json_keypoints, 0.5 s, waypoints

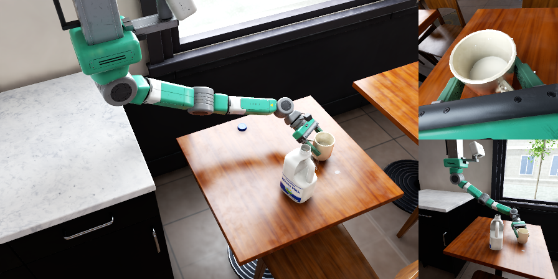R 716 -263 806, 42 -78 -47, -88 -47 -1, 80. Base. Camera -102 -1068 1969, 26 64 -72, 92 -40 -3
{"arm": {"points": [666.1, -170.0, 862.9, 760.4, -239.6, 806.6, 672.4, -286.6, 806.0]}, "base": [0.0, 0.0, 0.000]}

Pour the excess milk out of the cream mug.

{"arm": {"points": [666.1, -170.5, 858.1, 755.9, -242.6, 802.1, 676.9, -284.9, 801.6]}, "base": [-0.1, 0.0, 0.000]}
